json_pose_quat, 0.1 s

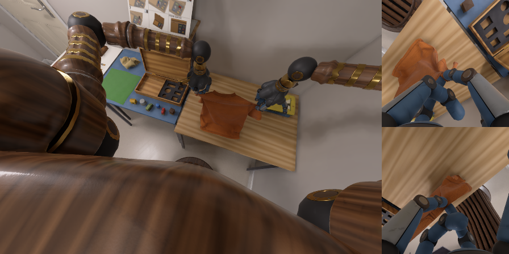R 574 -233 334, 5 6 -100, -100 9 -5, 0, tips 0 -8 177, 140 0 161, -1 12 179, 26 0 113. L 569 127 315, 6 0 -100, 0 100 0, 1, tips 0 7 177, -26 0 114, -1 -13 179, -140 0 160. Base. Head 18 69. Camera 91 16 971, 34 12 -93, 31 -95 0
{"right": {"position": [0.574, -0.233, 0.334], "rotation": [0.040, -0.675, 0.737, 0.006], "gripper": 0.000, "thumb": [0.000, -0.008, 0.177], "index": [0.140, 0.000, 0.161], "middle": [-0.001, 0.012, 0.179], "ring": [0.026, 0.000, 0.113]}, "left": {"position": [0.569, 0.127, 0.315], "rotation": [0.030, 0.001, 1.000, 0.001], "gripper": 0.001, "thumb": [0.000, 0.007, 0.177], "index": [-0.026, 0.000, 0.114], "middle": [-0.001, -0.013, 0.179], "ring": [-0.140, 0.000, 0.160]}, "base": [0.000, 0.000, 0.000], "head": [0.319, 1.197]}

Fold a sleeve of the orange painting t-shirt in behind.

{"right": {"position": [0.597, -0.233, 0.319], "rotation": [0.042, -0.675, 0.736, -0.009], "thumb": [0.000, -0.002, 0.174], "middle": [0.000, 0.003, 0.174], "ring": [0.026, 0.000, 0.114]}, "left": {"position": [0.590, 0.128, 0.300], "rotation": [0.038, 0.002, 0.999, 0.000], "gripper": 0.000, "thumb": [0.000, 0.003, 0.175], "middle": [0.000, -0.005, 0.175]}}
